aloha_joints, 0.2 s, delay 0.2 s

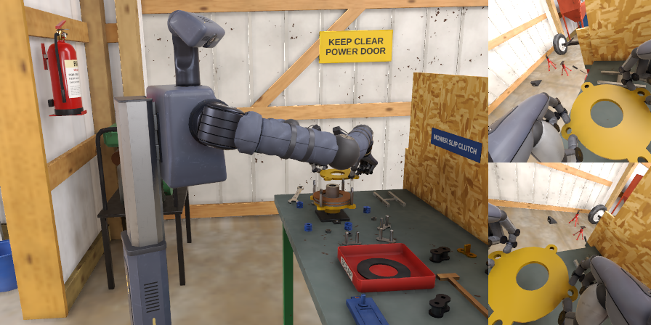R joints 74 14 -78 62 74 -50 25, 674 36 110, -14 26 -96, 89 45 -1, 12, tips 17 27 107, 18 65 110, 6 45 63, -10 42 56, -22 42 51. L joints 66 43 -75 104 36 -73 94, 611 164 109, 13 -27 -95, -90 -43 0, 12, tips 19 -27 107, 18 -64 110, 6 -45 63, -10 -42 56, -22 -42 51. Torso joints 768. Base. Camera -272 -1210 553, 36 90 -24, 92 -38 -3
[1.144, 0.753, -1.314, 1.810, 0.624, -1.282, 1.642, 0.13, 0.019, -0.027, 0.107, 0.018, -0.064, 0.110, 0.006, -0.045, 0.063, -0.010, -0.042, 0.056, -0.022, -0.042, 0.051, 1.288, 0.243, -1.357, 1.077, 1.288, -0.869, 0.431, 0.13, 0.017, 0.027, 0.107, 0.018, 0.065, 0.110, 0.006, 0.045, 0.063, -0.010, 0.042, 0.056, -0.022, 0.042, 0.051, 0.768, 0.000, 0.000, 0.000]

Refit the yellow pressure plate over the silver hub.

[1.165, 0.665, -1.333, 1.989, 0.585, -1.506, 1.804, 0.00, 0.021, -0.042, 0.099, 0.021, -0.045, 0.099, 0.006, -0.045, 0.063, -0.011, -0.043, 0.056, -0.021, -0.041, 0.052, 1.297, 0.518, -1.376, 1.456, 1.258, -0.907, 0.578, 0.00, 0.021, 0.042, 0.099, 0.021, 0.045, 0.098, 0.006, 0.045, 0.063, -0.010, 0.042, 0.056, -0.021, 0.041, 0.051, 0.769, 0.000, 0.000, 0.000]
